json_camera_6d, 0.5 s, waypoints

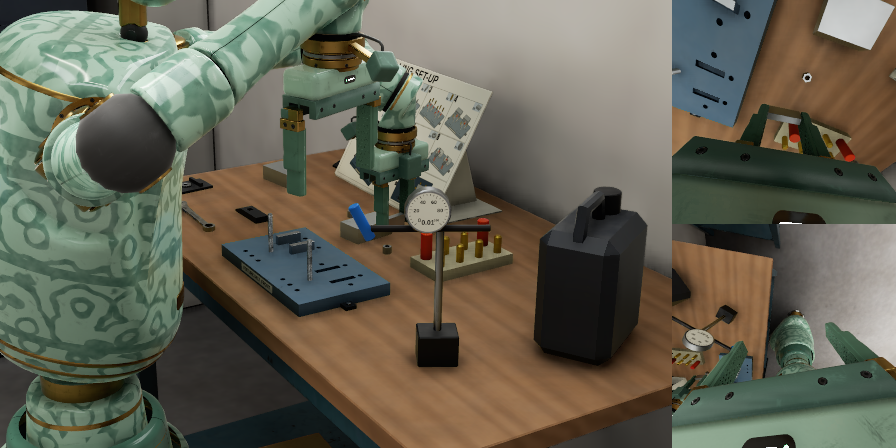R -4 -60 1241, 0 93 36, -63 28 -73, 110. L 94 -11 1815, 1 94 35, 74 -24 62, 42. Base. Camera 716, -1 -94 -35
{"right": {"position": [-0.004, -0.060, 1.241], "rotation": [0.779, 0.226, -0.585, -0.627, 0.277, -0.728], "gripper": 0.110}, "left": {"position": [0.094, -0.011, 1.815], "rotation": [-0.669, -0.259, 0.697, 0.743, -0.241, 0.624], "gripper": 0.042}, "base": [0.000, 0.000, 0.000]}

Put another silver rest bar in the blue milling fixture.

{"right": {"position": [-0.004, -0.060, 1.241], "rotation": [0.779, 0.225, -0.585, -0.627, 0.278, -0.728], "gripper": 0.110}, "left": {"position": [0.023, 0.040, 1.738], "rotation": [-0.504, -0.303, 0.809, 0.864, -0.182, 0.470], "gripper": 0.032}, "base": [0.000, 0.000, 0.000]}
